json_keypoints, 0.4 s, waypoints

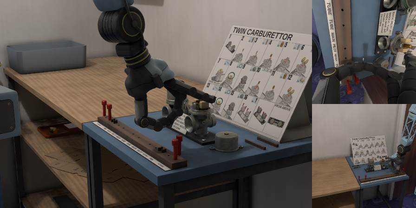R 612 10 875, 43 -8 -90, 88 -17 44, 0, tips 0 -12 157, 30 114 165, 0 6 159, -30 116 165. Base. Camera -172 -953 1232, 59 77 -24, 79 -62 -3
{"arm": {"points": [561.0, 19.2, 983.0, 603.6, 11.8, 870.6, 621.3, 8.4, 879.3], "thumb": [0.0, -12.0, 157.1], "index": [30.3, 114.0, 165.4], "middle": [0.0, 5.6, 159.4], "ring": [-30.3, 115.5, 164.8]}, "base": [0.0, 0.0, 0.000]}

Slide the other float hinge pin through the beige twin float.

{"arm": {"points": [604.9, 28.5, 978.8, 692.6, 13.0, 897.8, 704.6, 10.6, 913.6], "thumb": [0.0, -10.1, 157.0], "index": [30.3, 113.2, 166.1], "middle": [0.0, 1.6, 157.3], "ring": [-30.3, 118.3, 162.6]}, "base": [-0.7, 0.0, 0.000]}
